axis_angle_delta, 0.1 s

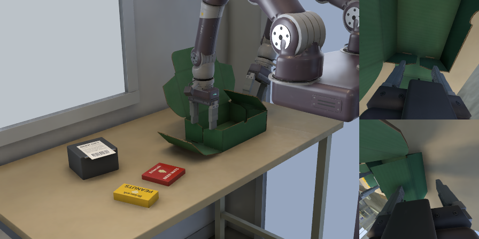R 452 -173 878, 0 49 -87, 1 -87 -49, 85. L 443 106 868, 1 0 -100, -100 0 -1, 70. Base. Camera -543 1196 1426, 67 -66 -35, -71 -70 -3

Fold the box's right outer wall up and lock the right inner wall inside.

right position: 0.0 2.5 -0.9; rotation: 0.99 0.00 0.13 2.3; gripper: 8.2
left position: 0.0 0.0 -0.6; rotation: -0.10 0.99 0.12 0.5; gripper: 7.0
base: 0.0 0.0 0.0
